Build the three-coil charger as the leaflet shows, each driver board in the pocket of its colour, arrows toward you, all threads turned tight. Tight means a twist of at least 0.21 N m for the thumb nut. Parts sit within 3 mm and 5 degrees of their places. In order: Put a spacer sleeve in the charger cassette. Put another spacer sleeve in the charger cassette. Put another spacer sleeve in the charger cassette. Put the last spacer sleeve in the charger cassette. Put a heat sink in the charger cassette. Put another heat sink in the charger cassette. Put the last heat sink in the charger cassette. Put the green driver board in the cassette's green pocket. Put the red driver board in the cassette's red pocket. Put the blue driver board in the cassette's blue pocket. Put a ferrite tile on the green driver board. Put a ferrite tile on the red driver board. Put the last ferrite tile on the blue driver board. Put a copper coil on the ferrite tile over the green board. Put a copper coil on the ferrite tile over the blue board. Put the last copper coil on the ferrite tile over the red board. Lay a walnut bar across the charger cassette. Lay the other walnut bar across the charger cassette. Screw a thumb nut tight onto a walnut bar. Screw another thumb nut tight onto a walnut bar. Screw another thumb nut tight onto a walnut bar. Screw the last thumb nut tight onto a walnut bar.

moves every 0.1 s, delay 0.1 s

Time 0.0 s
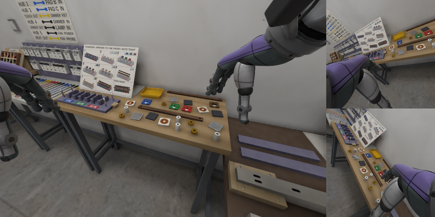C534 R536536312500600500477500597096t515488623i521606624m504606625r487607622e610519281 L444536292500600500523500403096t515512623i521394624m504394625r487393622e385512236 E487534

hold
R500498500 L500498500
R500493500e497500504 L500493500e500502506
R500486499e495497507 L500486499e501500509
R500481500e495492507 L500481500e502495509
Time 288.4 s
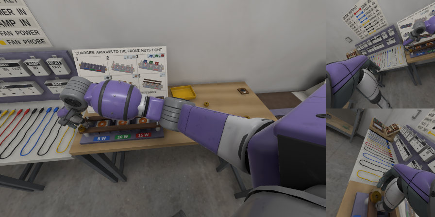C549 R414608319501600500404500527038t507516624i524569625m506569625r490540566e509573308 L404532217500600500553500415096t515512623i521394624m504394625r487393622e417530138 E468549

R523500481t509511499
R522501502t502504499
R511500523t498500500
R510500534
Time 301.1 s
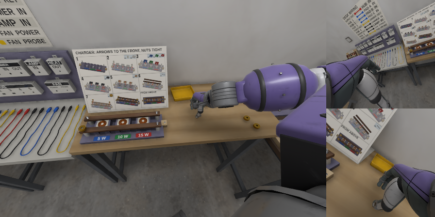C549 R545611344500600500485500599038t515520624i524573625m506573625r490541566e612527292 L404532217500600500553500415096t515512623i521394624m504394625r487393622e417530138 E468549

R552503500500497500500e515476467
R551504500500496500500e511481470
R552504500500496500500e507482475
R552504499500497500500e504482480
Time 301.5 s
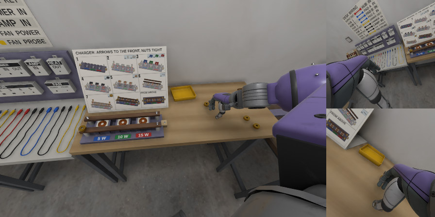C549 R567612344500600500480500598038t515520624i524573625m506573625r490541566e618518279 L404532217500600500553500415096t515512623i521394624m504394625r487393622e417530138 E468549

R552504500500497500500e502483485
R551504499500496500500
R550503499500496500500
R547504499500497500500
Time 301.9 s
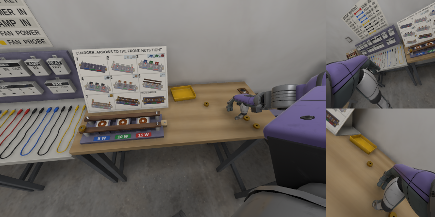C549 R590614344500600500474500597038t515520624i524573625m506573625r490541566e618511275 L404532218500600500553500415096t515512623i521394624m504394625r487393622e417530138 E468549

R540503500500497500500
R525502500
R511501500
hold
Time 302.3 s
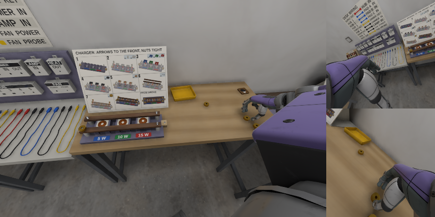C549 R605615344500600500471500596038t515520624i524573625m506573625r490541566e617509276 L404532217500600500553500415096t515512623i521394624m504394625r487393622e417530138 E468549

hold
hold
hold
R499506501
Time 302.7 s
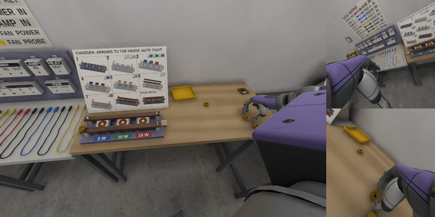C549 R605615344500600500471500596038t515520624i524573625m506573625r490541566e617509276 L404532217500600500553500415096t515512623i521394624m504394625r487393622e417530138 E468549

R499512501500499500500
R500513501
R500512500t500503500i500498500m500497500
R500509500t500505500i500496500m500495500
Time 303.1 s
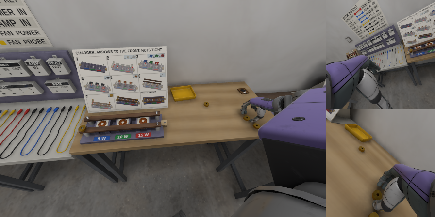C549 R605621344500600500470500595037t515521624i524572625m506572625r490541566e618514276 L404532218500600500553500415096t515512623i521394624m504394625r487393622e417530138 E468549

R499506500t500505500i500496500m500495500
Rt500504500i500496500m500495500
Rt500504500i500496500m500495500
R501500500t500504500i500496500m500495500
